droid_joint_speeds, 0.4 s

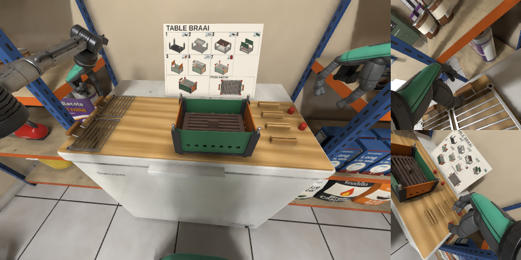R joints 116 80 -87 112 98 -68 5, 500 -287 196, 2 3 -100, 88 48 3, 36, tips 15 21 124, 24 73 125, 6 72 125, -10 41 65, -21 39 59. L joints 101 36 -89 39 55 -92 91, 656 483 76, -1 -4 -100, 0 -100 4, 48, tips 15 -15 124, 24 -78 125, 7 -78 125, -10 -40 66, -21 -39 59. Torso joints 202. Base. Head 5 36. Camera 163 8 400, 69 8 -72, 9 -100 -2

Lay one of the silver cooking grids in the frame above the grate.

[-0.01, 0.16, 0.04, -0.01, -0.26, -0.13, 0.33, 0.62, 0.000, 0.000, 0.000, 0.000, 0.000, 0.000, 0.000, 0.000, 0.000, 0.000, 0.000, 0.000, 0.000, 0.000, 0.000, 0.00, 0.00, 0.00, -0.01, 0.00, 0.00, 0.00, 0.50, 0.000, 0.000, 0.000, 0.000, 0.000, 0.000, 0.000, 0.000, 0.000, 0.000, 0.000, 0.000, 0.000, 0.000, 0.000, 0.000, 0.000, 0.000, 0.000, 0.00, 0.00]
